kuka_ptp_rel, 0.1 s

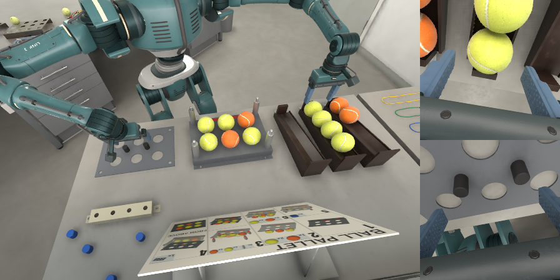R joints 80 84 -105 125 99 -80 65, 238 -311 68, -38 20 -90, -46 -89 0, 110. L joints 88 54 -99 81 91 -80 0, 521 349 102, 0 -1 -100, -45 -89 1, 79. Torso joints 398. Base. Camera 791 -307 626, -53 31 -79, 57 82 -6

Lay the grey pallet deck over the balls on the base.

R: PTP_REL {A1 -0.05, A2 0.23, A3 -0.01, A4 0.33, A5 -0.11, A6 0.04, A7 0.10}
L: PTP_REL {A1 0.02, A2 0.03, A3 0.00, A4 0.07, A5 -0.01, A6 -0.01, A7 0.04}
